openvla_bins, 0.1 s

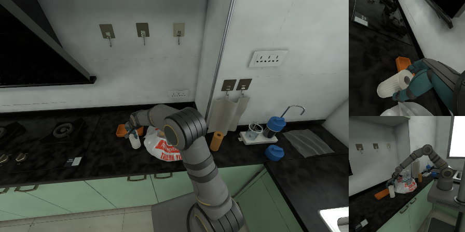R -240 102 770, 0 72 69, -73 -47 50, 60, tips 13 3 105, 18 76 106, 4 76 105. Base. Head -16 44. Camera 728, 0 -72 -69

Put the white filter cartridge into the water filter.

128 128 128 128 128 128 153 128 137 128 128 121 128 128 125 128 128 128 128 128 128
